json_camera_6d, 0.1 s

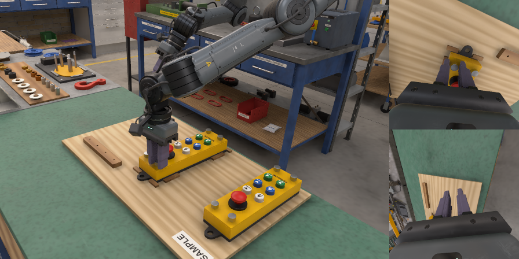R -138 -192 1218, -51 85 15, 46 12 88, 18. L -97 83 886, -5 88 47, -77 -33 55, 24. Base. Camera 565, 5 -88 -47
{"right": {"position": [-0.138, -0.192, 1.218], "rotation": [-0.730, -0.514, 0.451, 0.460, 0.118, 0.880], "gripper": 0.018}, "left": {"position": [-0.097, 0.083, 0.886], "rotation": [-0.640, 0.331, -0.694, -0.767, -0.332, 0.549], "gripper": 0.024}, "base": [0.000, 0.000, 0.000]}

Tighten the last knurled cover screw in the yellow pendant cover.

{"right": {"position": [-0.138, -0.192, 1.218], "rotation": [-0.730, -0.514, 0.451, 0.460, 0.118, 0.880], "gripper": 0.018}, "left": {"position": [-0.097, 0.083, 0.887], "rotation": [-0.187, 0.450, -0.873, -0.981, -0.129, 0.144], "gripper": 0.024}, "base": [0.000, 0.000, 0.000]}
